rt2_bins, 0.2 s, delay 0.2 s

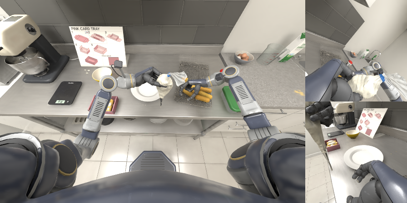R 454 -194 137, -45 46 -76, 71 71 0, 40, tips 15 19 125, 24 74 126, 6 74 125, -10 40 66, -22 39 59. L 417 -60 299, -36 -91 -19, -93 37 -4, 6, tips 14 -27 125, 23 -48 125, 7 -48 126, -10 -42 60, -21 -40 55. Base. Head 0 58. Camera 102 -4 640, 53 0 -85, 0 -100 0

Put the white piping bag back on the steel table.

0 128 128 128 128 128 128 148 128 128 128 128 128 128 128 128 128 128 128 128 128 128 128 128 128 128 128 128 128 255 128 128 128 128 128 128 128 128 128 128 128 128 128 128 128 127 108 128 128 128
